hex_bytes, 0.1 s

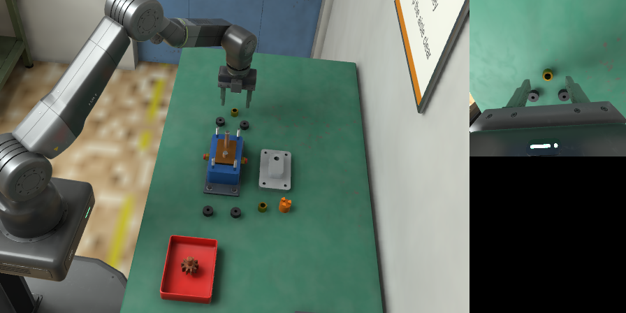R 72 1121 1212, 0 100 0, 100 0 -8, 65. Base. Camera 1175, 5 75 66, 100 -6 0

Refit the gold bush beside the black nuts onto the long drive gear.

8037FF84D800800800A8C800800800
